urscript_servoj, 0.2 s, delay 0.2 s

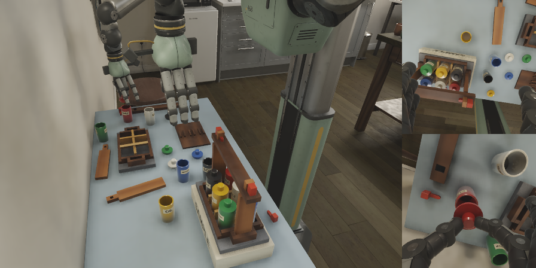R joints 88 41 -108 82 -69 4 16, 570 -284 132, -3 5 -100, -42 91 6, 11, tips 0 -16 144, 23 78 145, 0 13 145, -23 82 144. L joints 138 47 -130 122 -72 25 -107, 455 264 365, 0 0 -100, 9 -100 0, 126, tips 0 76 145, 23 -74 147, 0 -74 147, -23 -74 147. Torso joints 835. Base. Camera 552 812 657, -23 -79 -57, -96 28 0
servoj([1.5318, 0.7201, -1.8914, 1.4263, -1.2114, 0.0757, 0.2853]) # right
rq_move(232) # right
set_thumb([0.000, -0.016, 0.144]) # right
set_index([0.023, 0.078, 0.145]) # right
set_middle([0.000, 0.013, 0.145]) # right
set_ring([-0.023, 0.082, 0.144]) # right
servoj([2.4111, 0.8122, -2.2772, 2.1245, -1.2481, 0.4291, -1.8723]) # left
rq_move(0) # left
set_thumb([0.000, 0.076, 0.145]) # left
set_index([0.023, -0.074, 0.147]) # left
set_middle([0.000, -0.074, 0.147]) # left
set_ring([-0.023, -0.074, 0.147]) # left
set_torso([0.835])
set_base([0.000, 0.000, 0.0000])

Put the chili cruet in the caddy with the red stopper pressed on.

servoj([1.5130, 0.7061, -1.8985, 1.4110, -1.2005, 0.0603, 0.2853]) # right
rq_move(255) # right
set_thumb([0.000, 0.005, 0.134]) # right
set_middle([0.000, -0.017, 0.129]) # right
set_base([0.000, 0.000, -0.0001])
